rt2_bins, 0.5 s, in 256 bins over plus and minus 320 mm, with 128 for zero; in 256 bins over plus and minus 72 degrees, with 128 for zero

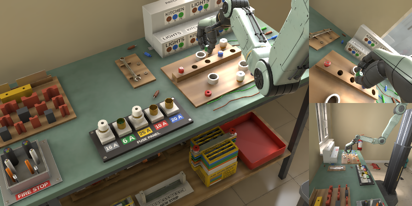R 650 -140 113, 0 0 -100, 100 -3 0, 13, tips 20 41 149, 31 73 149, 8 73 150, -13 52 68. Base. Camera -283 536 975, 64 -29 -71, -47 -88 -6

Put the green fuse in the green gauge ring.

0 118 165 151 128 128 128 255 128 129 128 128 128 128 128 128 128 128 128 128 128 128 128
